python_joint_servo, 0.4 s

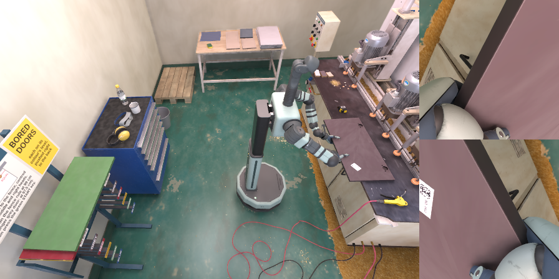R joints 62 23 57 79 -25 49 93, 599 -91 8, 97 19 16, 16 0 -99, 12, tips 13 28 102, 17 52 105, 3 53 104, -10 52 102. L joints 63 21 54 80 -26 54 94, 590 85 6, 97 -17 16, -16 -4 99, 12, tips 13 -26 103, 18 -51 106, 3 -50 105, -11 -50 102. Torso joints 823. Base. Camera -336 -1108 1452, -9 64 -77, 100 5 -8
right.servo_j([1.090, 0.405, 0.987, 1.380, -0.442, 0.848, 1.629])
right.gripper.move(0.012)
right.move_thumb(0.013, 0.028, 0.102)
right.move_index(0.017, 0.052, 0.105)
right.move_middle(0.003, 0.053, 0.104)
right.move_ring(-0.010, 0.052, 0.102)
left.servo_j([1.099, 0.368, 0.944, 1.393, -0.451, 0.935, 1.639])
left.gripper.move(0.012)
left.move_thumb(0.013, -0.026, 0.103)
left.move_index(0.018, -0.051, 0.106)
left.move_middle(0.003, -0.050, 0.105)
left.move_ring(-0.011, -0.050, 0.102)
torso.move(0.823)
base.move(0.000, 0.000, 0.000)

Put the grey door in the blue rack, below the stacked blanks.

right.servo_j([1.191, 0.458, 0.947, 1.561, -0.558, 0.948, 1.533])
right.gripper.move(0.000)
right.move_thumb(0.016, 0.055, 0.089)
right.move_index(0.016, 0.027, 0.092)
right.move_middle(0.004, 0.041, 0.099)
right.move_ring(-0.010, 0.043, 0.099)
left.servo_j([1.214, 0.429, 0.907, 1.586, -0.548, 1.035, 1.556])
left.gripper.move(0.000)
left.move_thumb(0.017, -0.059, 0.086)
left.move_index(0.015, -0.021, 0.090)
left.move_middle(0.004, -0.035, 0.098)
left.move_ring(-0.010, -0.041, 0.099)
torso.move(0.824)
